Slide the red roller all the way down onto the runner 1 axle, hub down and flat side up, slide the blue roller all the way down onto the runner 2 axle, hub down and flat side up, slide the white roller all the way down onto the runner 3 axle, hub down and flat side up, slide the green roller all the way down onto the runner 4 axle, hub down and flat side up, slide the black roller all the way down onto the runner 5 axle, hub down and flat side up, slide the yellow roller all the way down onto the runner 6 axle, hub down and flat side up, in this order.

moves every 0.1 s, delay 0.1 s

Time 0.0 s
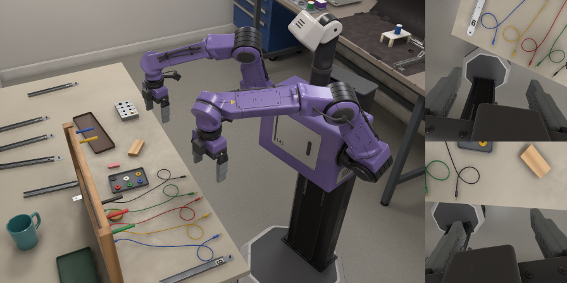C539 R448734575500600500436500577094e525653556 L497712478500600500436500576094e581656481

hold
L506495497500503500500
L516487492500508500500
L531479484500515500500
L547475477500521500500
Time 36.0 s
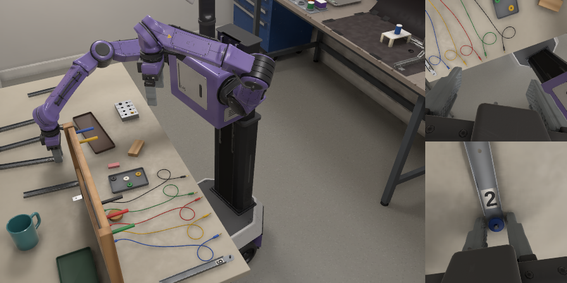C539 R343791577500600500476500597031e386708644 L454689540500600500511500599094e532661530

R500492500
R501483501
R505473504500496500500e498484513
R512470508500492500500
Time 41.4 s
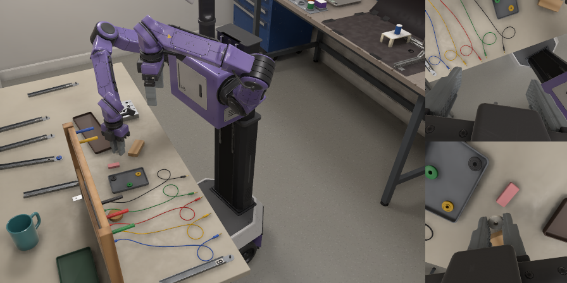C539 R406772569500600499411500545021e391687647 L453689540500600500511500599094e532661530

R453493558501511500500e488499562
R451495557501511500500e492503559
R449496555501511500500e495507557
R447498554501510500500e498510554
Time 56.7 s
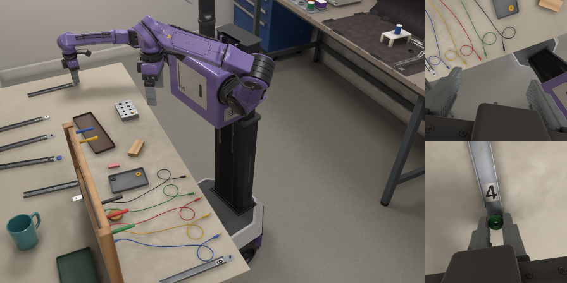C539 R326786720500600500453500588021e409730731 L453689540500600500511500599094e532661530

R500504500
R500503500
hold
hold
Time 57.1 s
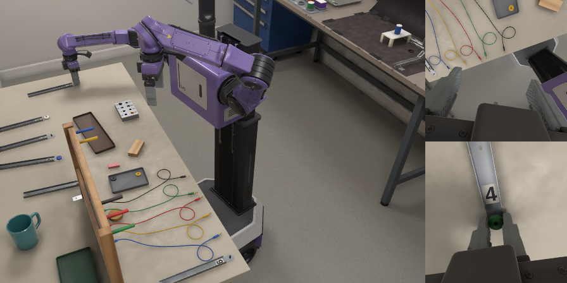C539 R326788720500600500453500588021e409730731 L453689540500600500511500599094e532661530

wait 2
R500502500
R500505500
R500506500
R500506500
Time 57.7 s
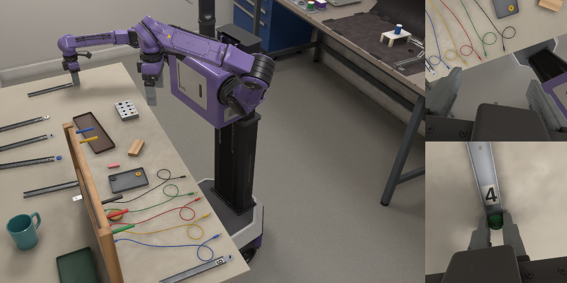C539 R326789720500600500453500588021e409730731 L453689540500600500511500599094e532661530

R500505500
hold
hold
hold
R499501500
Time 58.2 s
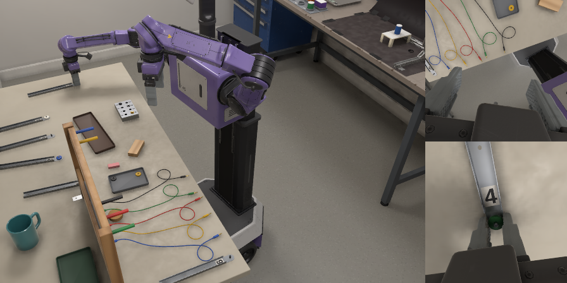C539 R326790720500600500453500588021e409730731 L454689540500600500511500599094e532661530

hold
hold
hold
R500500500
hold
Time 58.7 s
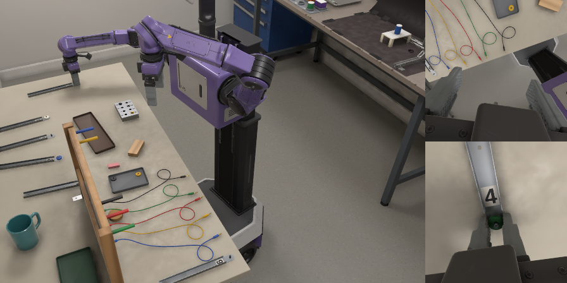C539 R325790720500600500453500588021e408730731 L454689540500600500511500599094e532661530

hold
hold
R500500500500500500510
R500500500500500500507
hold
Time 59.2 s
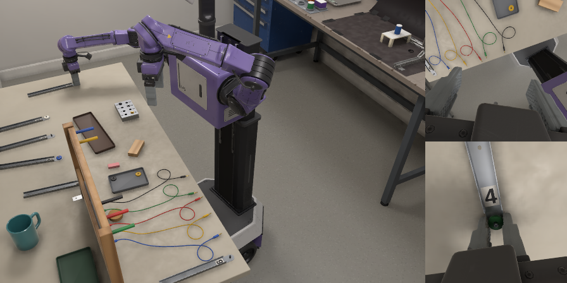C539 R325790720500600500453500588029e409730731 L454689540500600500511500599094e532661530

hold
R500499500 L500501501500500500460
R501492500 L498512506498504499460
R501483500 L496526512496509498460
